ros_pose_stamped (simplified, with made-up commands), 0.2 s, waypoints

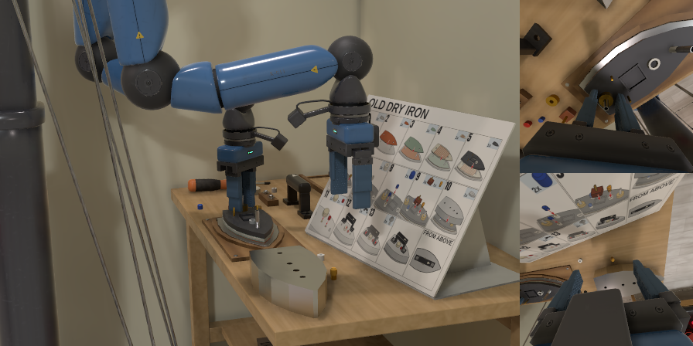R 421 -300 942, 0 0 -100, 0 -100 0, 94. L 318 45 851, 0 0 -100, -77 -64 0, 33. Base. Camera -77 -1615 1296, 25 94 -22, 97 -26 -3
right_pose: {position: {x: 0.4206, y: -0.3001, z: 0.9421}, orientation: {x: 1.000, y: 0.000, z: 0.000, w: 0.000}}
right_gripper: {position: 0.0940}
left_pose: {position: {x: 0.3175, y: 0.0448, z: 0.8514}, orientation: {x: 0.905, y: -0.425, z: 0.000, w: 0.001}}
left_gripper: {position: 0.0330}
base: {forward: 0.0000, left: 0.0000, turn_left: 0.000}

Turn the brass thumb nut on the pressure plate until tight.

right_pose: {position: {x: 0.4208, y: -0.3002, z: 0.9419}, orientation: {x: 1.000, y: 0.000, z: 0.000, w: 0.000}}
left_gripper: {position: 0.0004}
base: {forward: 0.0001, left: 0.0001, turn_left: 0.000}
